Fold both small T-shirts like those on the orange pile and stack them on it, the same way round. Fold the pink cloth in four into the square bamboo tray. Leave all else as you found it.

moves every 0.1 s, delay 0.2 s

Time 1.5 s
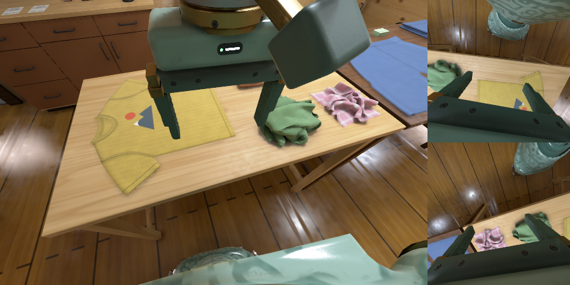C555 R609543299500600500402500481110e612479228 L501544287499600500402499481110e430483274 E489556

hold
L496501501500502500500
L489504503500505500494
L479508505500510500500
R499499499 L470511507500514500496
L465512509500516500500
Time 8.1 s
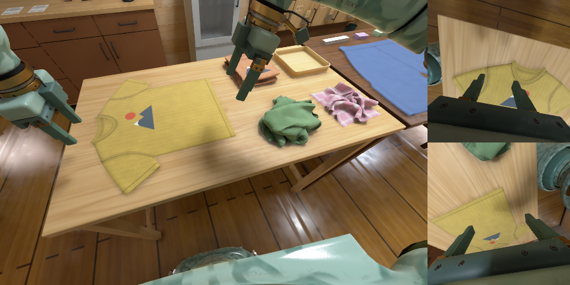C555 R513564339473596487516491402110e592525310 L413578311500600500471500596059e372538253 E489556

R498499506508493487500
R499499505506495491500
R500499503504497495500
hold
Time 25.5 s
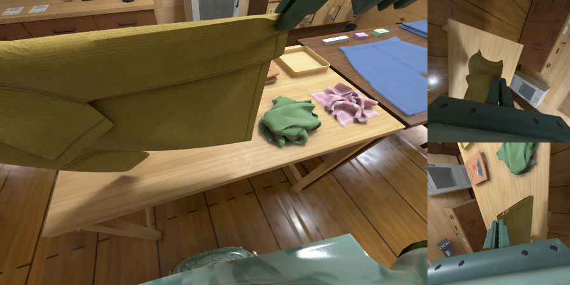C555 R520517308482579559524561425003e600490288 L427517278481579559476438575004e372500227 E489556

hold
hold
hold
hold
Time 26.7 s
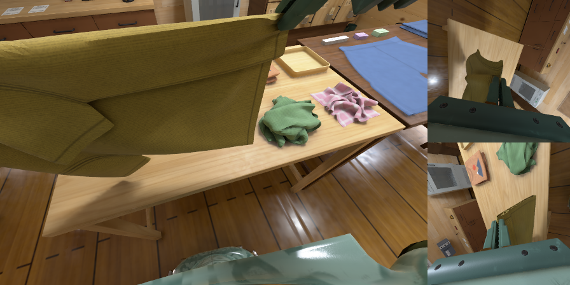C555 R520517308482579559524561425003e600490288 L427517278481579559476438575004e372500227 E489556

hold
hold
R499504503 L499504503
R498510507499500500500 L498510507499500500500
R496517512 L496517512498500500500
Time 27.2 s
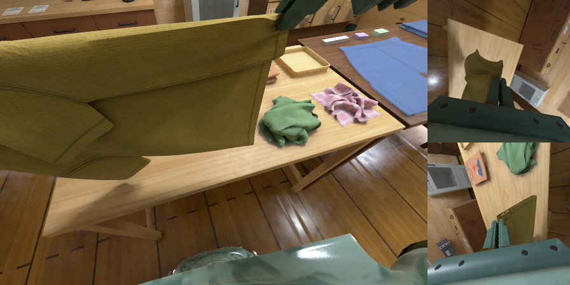C555 R520517308482579559524561425003e600490288 L427517278481579559476438575004e372500227 E489556

R495520515498500499500 L495521516498500500500
R495522517 L494522517498500499500
R495522517498500500500 L494522517
R494522518498500500500 L494522518499500499500
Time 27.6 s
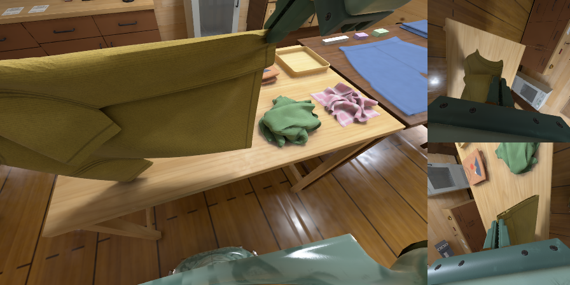C555 R519524313482580557525560424003e599493292 L425524282481580557476440576004e371504230 E489556

R494522518 L494522518498500500500
R494522519499500499500 L494521519498500500500
R494521519498500499500 L494520519499500499500
R494520519 L494520519499500499500
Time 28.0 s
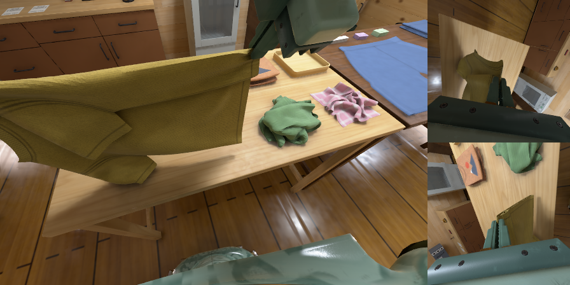C555 R517533320483582555525557422003e597500298 L423533290482582554475443578004e369510233 E489556

R494520519499500500500 L493520519498500499500
R494520519499500500500 L493520520
R494520519498500500500 L494520520499500500500
R494520520498500500500 L494520520499500500500
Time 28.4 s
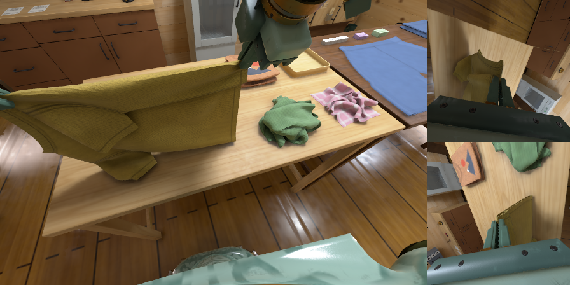C555 R514542329484584552526555420003e595506304 L420542298483584552474445580004e368516237 E489556

R494520520498500500500 L494520519498500499500
R494520520 L494520519
R494520519499500499500 L494520520498500499500
R494520519498500499500 L494520520
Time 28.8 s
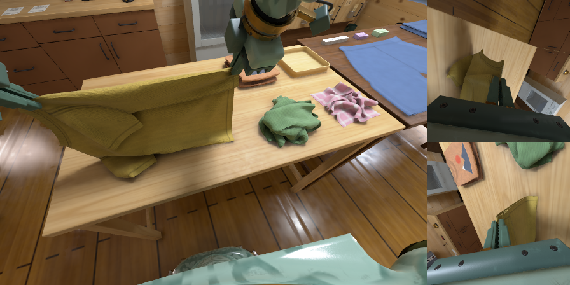C555 R511551337485585550526552419003e592513308 L417551307484585550474448581004e368522240 E489556

R494520519498500499500 L493520519498500499500
R494520519498500500500 L494521518498500499500
R493520518498500500500 L494521518498500499500
R494521519498500500500 L494521519498500499500
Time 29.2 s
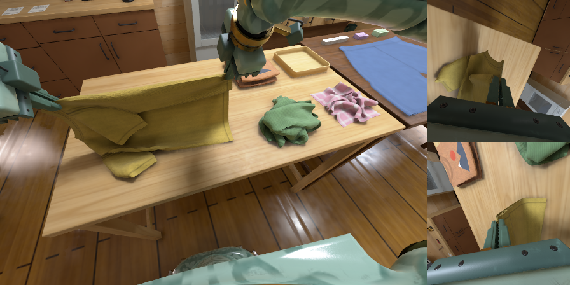C555 R509560345486587547527549417003e589520311 L414560315485587547473451583004e368527244 E489556

R494521519498500499500 L494521519497500499500
R494521519498500499500 L494521519
R494521519497500499500 L494521518498500500500
R494520519497500500500 L494520518498500499500
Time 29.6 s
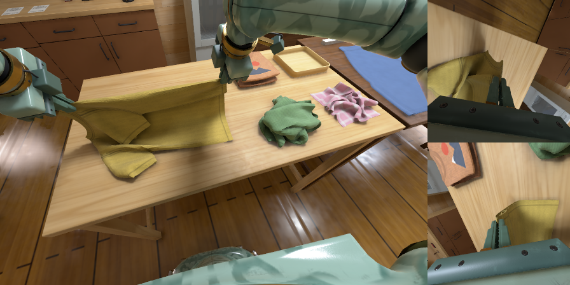C555 R506569353487589544527546415003e584526314 L412569323486589543473454585004e370532248 E489556

R494520519498500500500 L494520519497500499500
R494520519498500499500 L494520519497500499500
R494520519498500499500 L494520519498500499500
R494520519498500499500 L494520519498500499500
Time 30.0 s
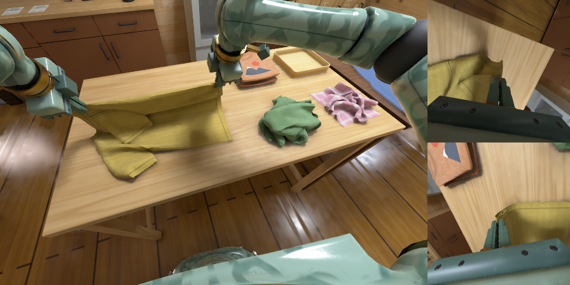C555 R504578362488591540528542413003e579532316 L409578331487591540472458586004e372536253 E489556

R494520519498500500500 L493519519497500499500
R494519520497500500500 L494519520497500499500
R494519521496500499500 L494519520497500499500
R493519521496500498500 L494519520496500499500
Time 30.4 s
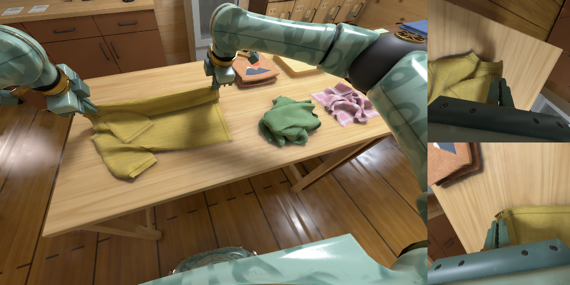C555 R501587370489593536528538412003e572538317 L407587339488593536472462588004e375540258 E489556

R493518521497500498500 L493518520496500499500
R493517522497500499500 L493517521496500498500
R493514523496500499500 L493515522496500498500
R494510519496500499500 L494510518497500499500
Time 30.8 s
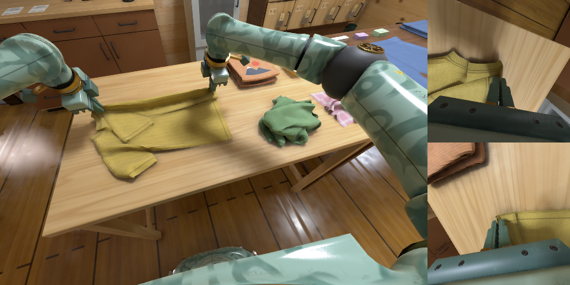C555 R498595378491595530529532410003e562542318 L404595348490595530471468590004e380544265 E489556

R495507514 L496506513498500500500
R498502507 L498502507499500500500
R500500502500501499500
hold
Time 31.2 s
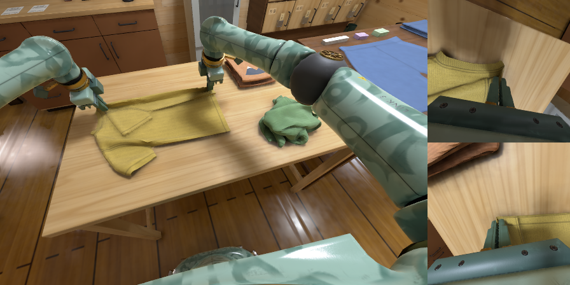C555 R496600386492597525530526408003e547544317 L401600356492596525471473592004e386546272 E489556

R500499500500500500500
hold
hold
hold
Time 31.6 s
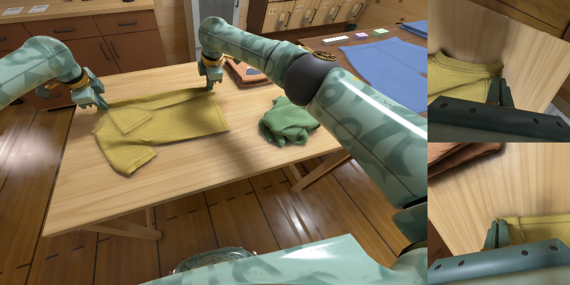C555 R496600387493597525529526408003e545544316 L401600357492596525471474592004e387546273 E489556

hold
R499499501501500500500 L499499502
R498500504502500501500 L498499505502500501500
R498500505503500501500 L498500506503499501500
R499500505503500501500 L498500506503499501500
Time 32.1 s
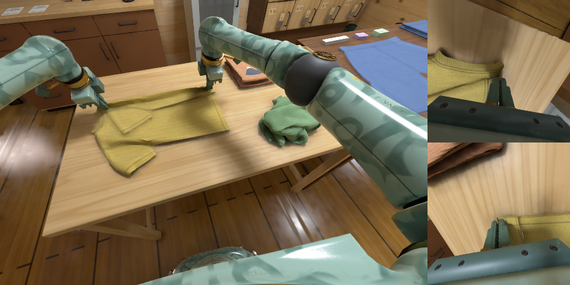C555 R495600388492596526529527408003e545544316 L401600357492596525471473592004e387546273 E489556

R499499505503500501500 L498500506503500501500
R499500505503500501528 L499500506503500501528
R499500503 L499500503502500501500
R500500501501500500500
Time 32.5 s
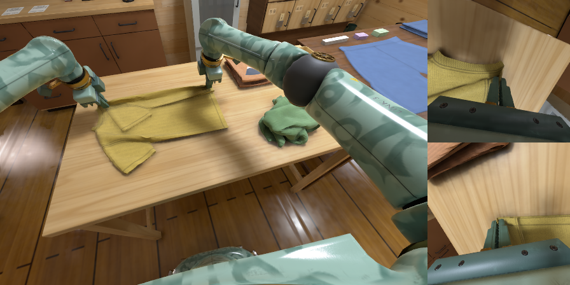C555 R495600390491595530529531409003e544545316 L400600360490595530471469590009e388547273 E489556

hold
R500502499500500500505 L500500499500500500504
R501498498 L500496498
R501493496 L501491497
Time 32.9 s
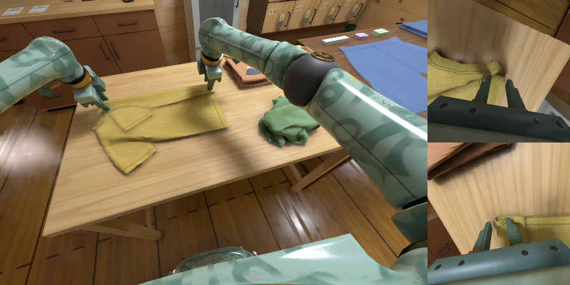C555 R495600391490595531529533410035e544545316 L400600361490595531471468590035e388547274 E489556

R502486494 L502483495
R502478492 L503477492e493487495
R503474491 L503474491e492485494
R503471490 L503472491
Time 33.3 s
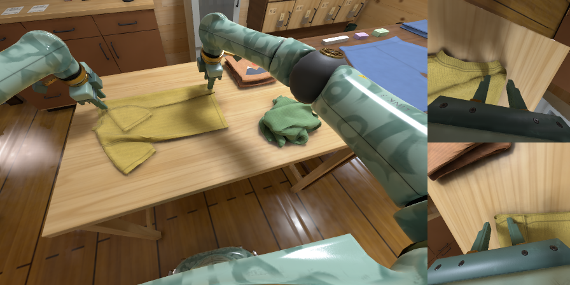C555 R495596389491595531529533410036e547543317 L400596359490595531471467590036e387545272 E489556

R503471490 L503471490
R503472491 L503472490
R502482493 L502483493
L501494498
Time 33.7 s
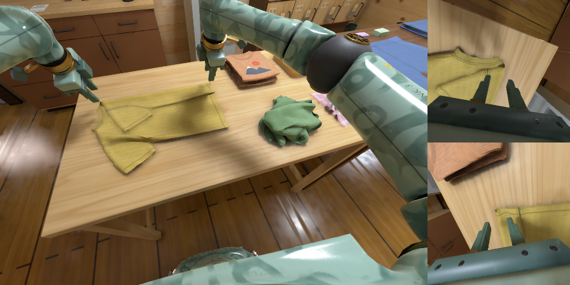C555 R496584385490594531529533410036e554538318 L401584355490595531471467590036e384539270 E489556

L500500500
hold
R500499498 L501499498
R502499493499500499500 L505499491499500500500
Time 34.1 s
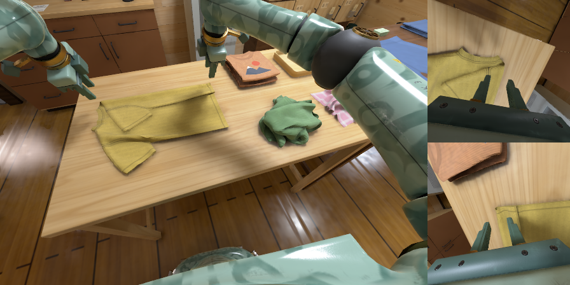C555 R497581384491595531529533410036e555536318 L402581354490595531471468590036e383537269 E489556

R503500487497500499503 L511500482498500499503
R505500479496500499500 L518499471496500498500
R506500473494500498500e516495499 L524499464495500498500
R507501471494500498500 L525500461494500498500
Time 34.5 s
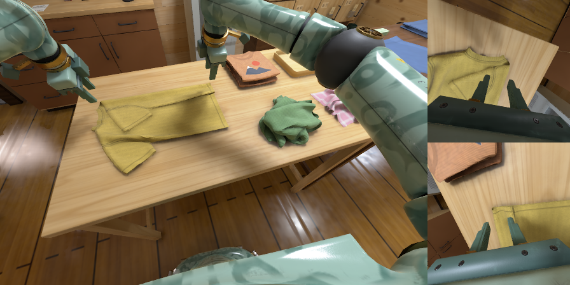C555 R497581381491595529529530409039e557536318 L405582349491595529471470591039e382537268 E489556

R507501470494500498500 L525501461493500498503
R507502470493500498500 L524502462493500498500
R507502470493500498503 L524501463494500498500
R507502470493500498500 L523501463493501498500
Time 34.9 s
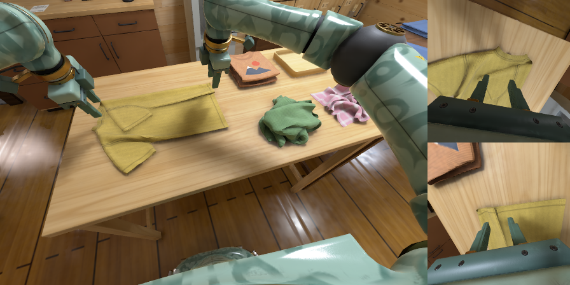C555 R500582369494597522530522407039e564535318 L415582334493598521470478593042e378535263 E489556

R507502471493500498500 L523501464493501498503
R507503471493500498500 L522502466493500498500
R507504471494500498500 L521502467493500498500
R507505471494500498500 L521503467494500498500
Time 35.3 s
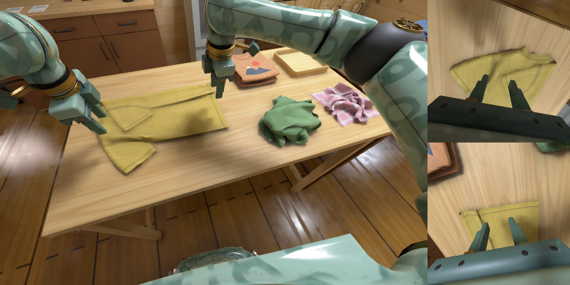C555 R503583357496599512530513405042e569534318 L424583319496599513470486594045e376533261 E489556

R507506472494500498503 L520505468494500498500
R507513472494500498500 L519514470495500498500
R507519473495500498500 L517522472495500498500
R506519478 L514523477
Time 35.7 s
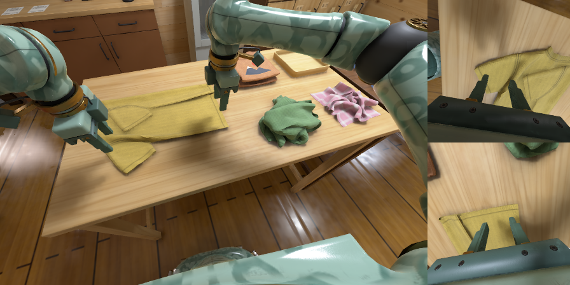C555 R505586346499600505530505405045e573533317 L432585306498600505469495595045e376531260 E489556

R505515484498500499500 L510518484498500499500
R503508491498500500500 L506510491
hold
R500500499 L500500499499500500500
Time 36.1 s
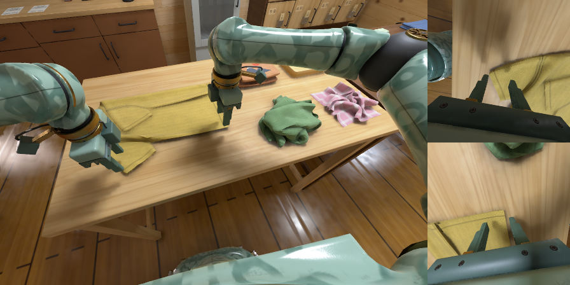C555 R508593338501600501530500405045e577536316 L438593298500600501469499595045e376535260 E489556

hold
hold
R500502500 L500502500
R500506500 L501506500
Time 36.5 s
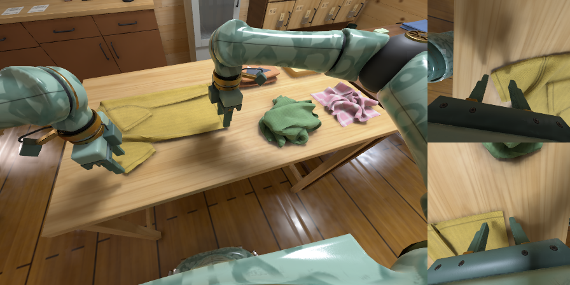C555 R508594337500600500530500405045e577537316 L438594297500600500469500595045e376535260 E489556

R500510501 L501511500
R500512501 L501513500
R500514501 L501515500
R500514500 L501514500
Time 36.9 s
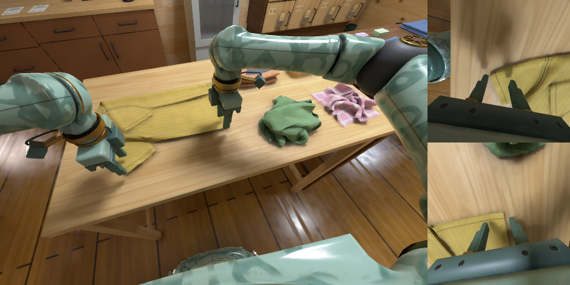C555 R508597338500600500530500405045e577538316 L438597298500600500469500595045e376537261 E489556

R500511500 L501512500
R500507500 L501508500
R500504500
L500502499
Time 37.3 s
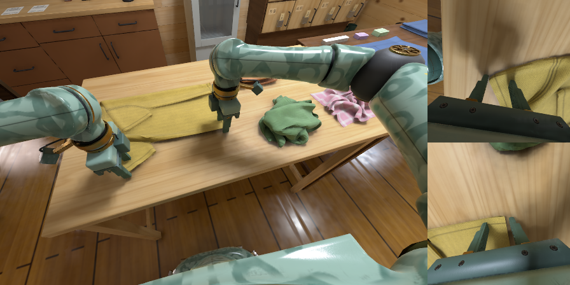C555 R508602338500600500530500405045e577542316 L438602298500600500469500595045e377541261 E489556

hold
hold
R500502501500500500494 L500502500500500500495
R499502502500500500489 L500502500500500500490
R499502502
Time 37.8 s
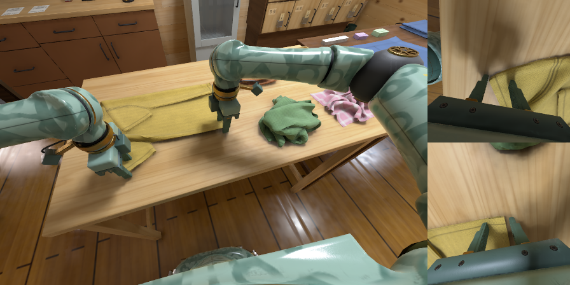C555 R508602339500600500530500405044e577542316 L438603298500600501469499595045e377541261 E489556

R499502501499500500490 L500502499499500499490
R499502502499500500490 L500502500499500499490
R500502502499500499497 L500502500499500500496
R500502503
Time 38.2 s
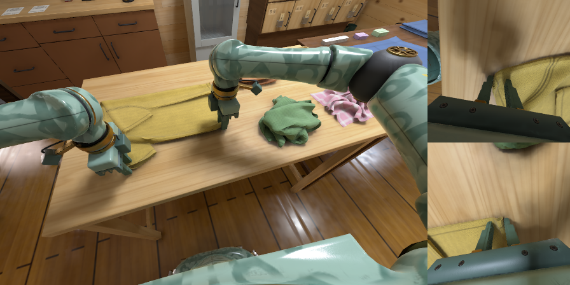C555 R507602339500600501530501405023e576542316 L438603298500600501469499595026e377541261 E489556

R500502502500500500494 L500502500499500500490
R500502502
R500502502499500500496 L499502500499500500496
R499502503
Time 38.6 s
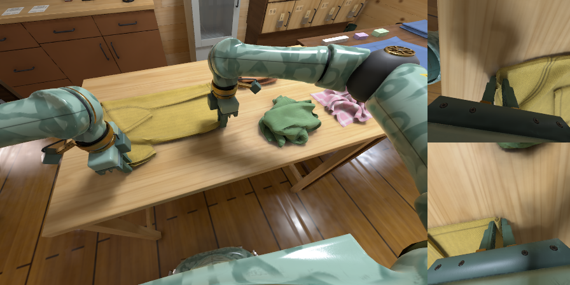C555 R507602340501600500530500405014e575542317 L438603299500600501469499595015e377541261 E489556

R499502502500500500497 L499502500499500500496
R499502502
R500502502
R499502503 L500502500
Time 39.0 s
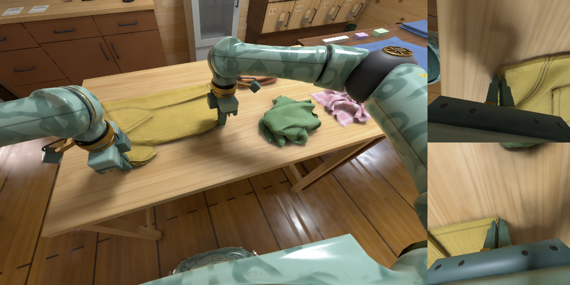C555 R507602341500600500530500405004e575543317 L438603299500600500469500595005e377541262 E489556

R499502503
hold
hold
hold
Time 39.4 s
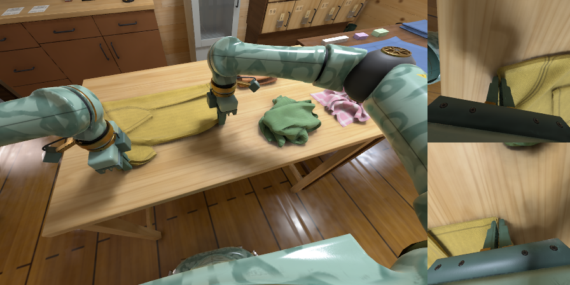C555 R506602342500600500530500405004e574543317 L438603299500600500469500595005e377541262 E489556

R500499501 L499494501
R500496501 L498487503
R500494502499500500495 L498480506501500500495
R500492502 L498476508
R499491502 L497475510
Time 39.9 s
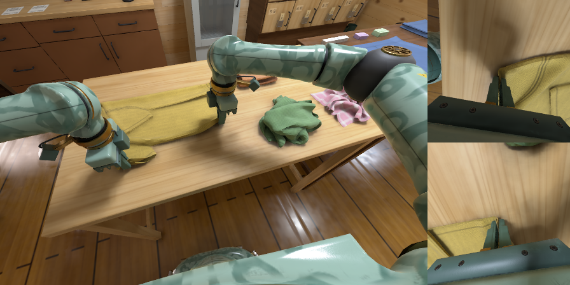C555 R506602342501600500530500405004e574542317 L438600299499600500469500595005e377540261 E489556

R499491503 L496477512
R499492504 L495478514
R499493505499500499500 L495479516501501500500
R498493505 L495481518
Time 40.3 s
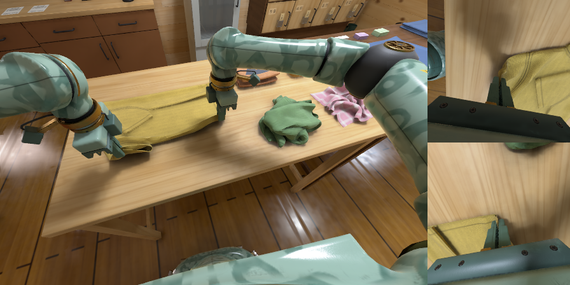C555 R506598344500600499530499405003e573540317 L437591304499600501469499595003e377534262 E489556

R498493505 L494483520501500500500
R498494505 L493484521
R498495506499500500500 L493485522501500501500
R498495506 L493488523502500501500
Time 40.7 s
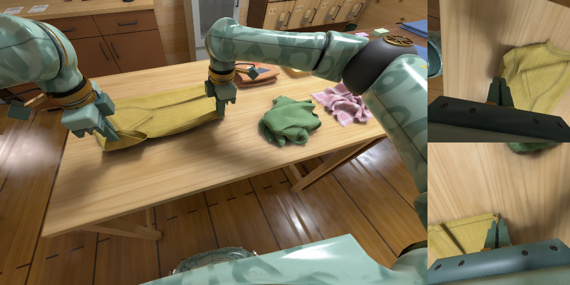C555 R505596346501600498530498405003e571539317 L434583311500600501469499595003e379530264 E489556

R498496507499500500500 L492491524
R498497506 L492493525
R498497507499500500500 L492494525502500500500
R498498507499500499500 L492497525
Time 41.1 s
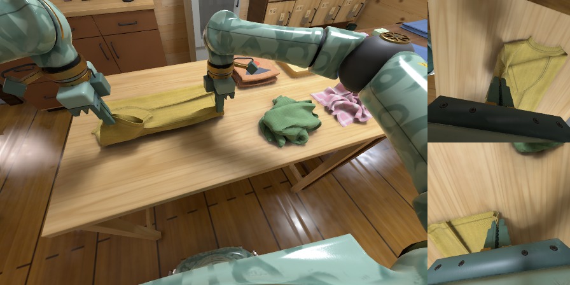C555 R504594349501600497530497405003e569538318 L431578321499600503469497595003e382528267 E489556

R497499507 L492500525502500501500
R497500506499500500500 L492503525
R498501506499500500500 L492504525
R499502506 L492506524502500500500
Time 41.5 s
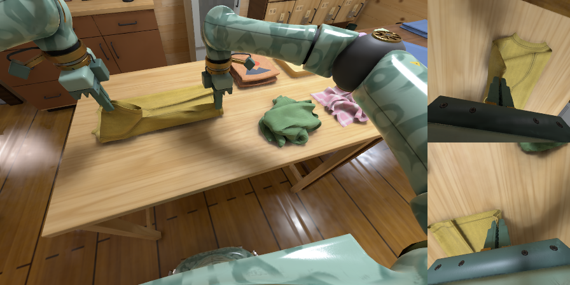C555 R503593352502600495530495405003e565537318 L428577332499600504469495595003e386529272 E489556

R498502506499500500500 L493509523
R498503506499500500500 L493512521502500501500
R498504506 L493513520
R498504505 L494515519
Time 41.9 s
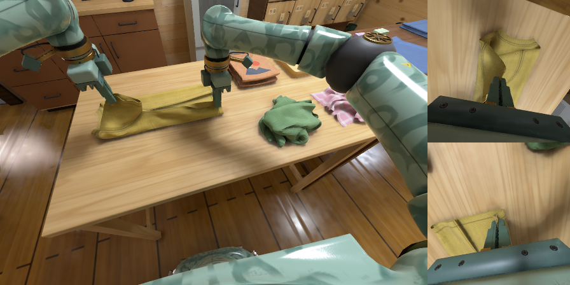C555 R503594354502600494530493405003e562538318 L424579342498600506469494595003e390531276 E489556

R499505504499500499500 L495516518502500500500
R499506504 L495519515
R499506503 L496520513
R499506503 L496521511
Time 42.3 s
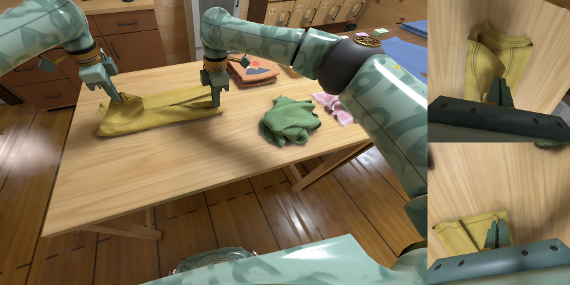C555 R502596357503600493530492405003e559539318 L421586350498600507469493595003e395536280 E489556

R499506502 L498520510
R500506502 L498518507
R500504501 L499514504
R500502500 L499507501
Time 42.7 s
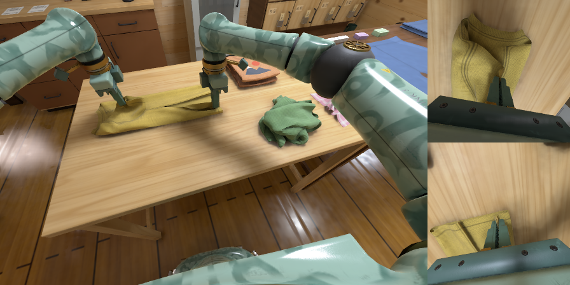C555 R501599358503600492530491405003e557541318 L420594356498600508470492595003e399541283 E489556

L499502500501500500500
L500500499
R500500499499500500500
hold
